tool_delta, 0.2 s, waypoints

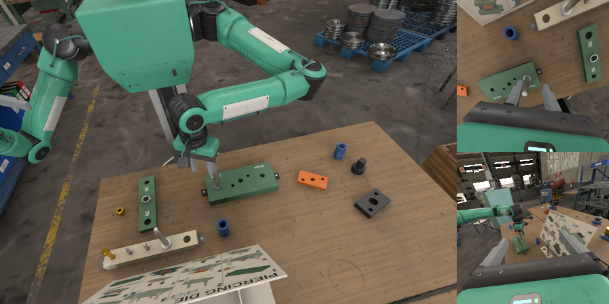R -494 279 367, 97 16 -17, -17 -2 -98, 110. L -115 526 413, 0 100 1, -95 0 31, 42. Base. Camera 697, -6 74 67, 100 8 0

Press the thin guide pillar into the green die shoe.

R500500500500500500500 L550516497500500500500 B500500500
